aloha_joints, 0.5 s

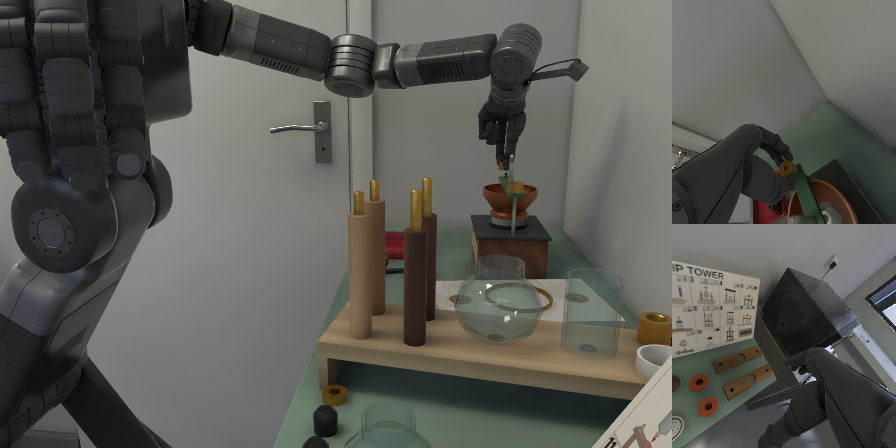R joints 116 102 -96 132 -120 105 -100, 288 -501 348, 0 0 -100, 50 -87 0, 96, tips 15 -12 123, 21 106 124, 4 106 125, -13 107 122, -28 104 102. L joints 70 25 -63 57 28 -111 107, 587 340 200, -3 5 -100, 0 -100 -5, 15, tips 15 -32 124, 24 -62 125, 6 -63 125, -10 -43 56, -22 -42 51. Torso joints 373. Base. Camera 440 -759 377, -15 95 -26, 99 15 -3
[1.219, 0.441, -1.101, 0.998, 0.489, -1.942, 1.872, 0.16, 0.015, -0.032, 0.124, 0.024, -0.062, 0.125, 0.006, -0.063, 0.125, -0.010, -0.043, 0.056, -0.022, -0.042, 0.051, 2.024, 1.788, -1.681, 2.296, -2.087, 1.824, -1.751, 1.00, 0.015, -0.012, 0.123, 0.021, 0.106, 0.124, 0.004, 0.106, 0.125, -0.013, 0.107, 0.122, -0.028, 0.104, 0.102, 0.373, 0.000, 0.000, 0.000]

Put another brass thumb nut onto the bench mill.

[1.229, 0.371, -1.074, 0.852, 0.473, -1.961, 1.966, 0.00, 0.017, -0.053, 0.116, 0.022, -0.053, 0.122, 0.006, -0.054, 0.121, -0.010, -0.043, 0.056, -0.021, -0.041, 0.051, 2.023, 1.788, -1.682, 2.296, -2.087, 1.824, -1.751, 1.00, 0.015, -0.012, 0.123, 0.021, 0.106, 0.124, 0.004, 0.106, 0.125, -0.013, 0.107, 0.122, -0.028, 0.104, 0.102, 0.373, 0.000, 0.000, 0.000]
